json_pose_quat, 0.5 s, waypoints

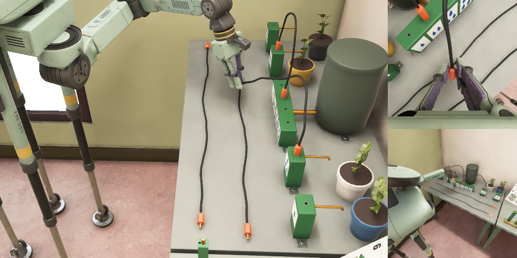R 698 203 97, 35 -11 -93, -44 -89 -6, 16. Base. Camera 939 -894 905, -25 70 -67, 95 33 -1
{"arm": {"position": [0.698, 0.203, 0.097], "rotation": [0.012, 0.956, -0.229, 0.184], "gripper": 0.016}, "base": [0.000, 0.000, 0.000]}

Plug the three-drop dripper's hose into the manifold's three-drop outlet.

{"arm": {"position": [0.780, 0.162, 0.142], "rotation": [0.017, 0.879, -0.112, 0.463], "gripper": 0.000}}
